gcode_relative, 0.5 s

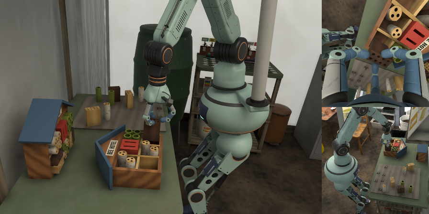R 326 305 141, -3 -1 -100, 99 -13 -2, 32, tips 0 -23 132, 21 11 132, -21 12 133. Base. Camera 407 1110 581, -11 -90 -43, -99 9 7

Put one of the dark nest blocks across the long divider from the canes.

G91 G1 X0.6 Y-0.9 Z-16.4 A0.0 B0.0 C0.0 S17.1
M100 (index) -1.0 0.1 0.0
M100 (middle) 1.1 0.2 -1.1
